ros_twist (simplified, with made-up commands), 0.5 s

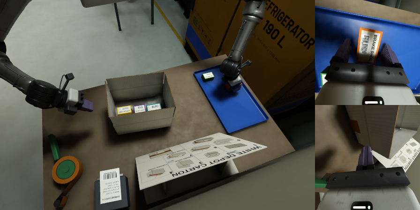R 414 -237 186, 9 66 -74, 10 74 67, 0. L 417 498 36, 1 47 -88, 100 -2 0, 78. Base. Camera 820 -102 808, -46 18 -87, 33 94 2

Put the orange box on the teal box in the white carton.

right_twist: {linear: {x: 0.000, y: 0.000, z: 0.000}, angular: {x: 0.00, y: 0.00, z: 0.00}}
right_gripper: {position: 0.000}
left_twist: {linear: {x: 0.000, y: 0.000, z: 0.000}, angular: {x: 0.00, y: 0.00, z: 0.00}}
left_gripper: {position: 0.034}
cmd_vel: {linear: {x: 0.000, y: 0.000}, angular: {z: 0.000}}
